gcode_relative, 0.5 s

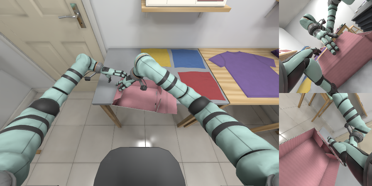R 491 50 844, 8 -15 -99, 17 98 -13, 19, tips 46 87 62, 20 109 93, 4 129 85. L 559 133 833, -7 -46 -88, 14 87 -47, 81, tips 13 31 89, 18 -110 90, 4 -111 91. Base. Head 0 45. Camera 181 1 1281, 54 0 -84, 0 -100 0

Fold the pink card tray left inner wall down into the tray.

T1 G91 G1 X-0.1 Y-0.2 Z0.5 A0.0 B0.0 C0.0 S18.4
T2 G91 G1 X-1.5 Y-11.0 Z-12.8 A-1.0 B0.1 C-0.1 S80.6
